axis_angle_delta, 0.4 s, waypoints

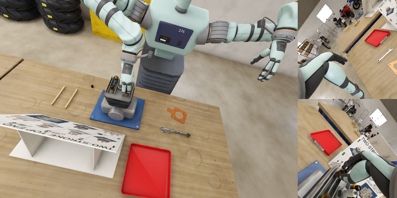R 514 -161 230, -2 0 -100, 100 5 -2, 12, tips 12 26 105, 20 50 105, 5 50 106. L 391 329 397, 0 0 -100, -100 0 0, 81, tips 13 10 103, 18 -89 104, 3 -90 105. Base. Camera 868 -107 665, -60 8 -79, -14 97 20

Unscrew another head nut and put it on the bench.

right position: 0.1 0.1 0.0; rotation: -0.02 -0.04 -1.00 49.9; gripper: 2.3; thumb: 0.0 -0.4 0.0; index: -0.1 0.7 0.0; middle: 0.0 0.7 0.0
left position: 0.0 0.1 0.0
base: 0.0 0.0 0.0
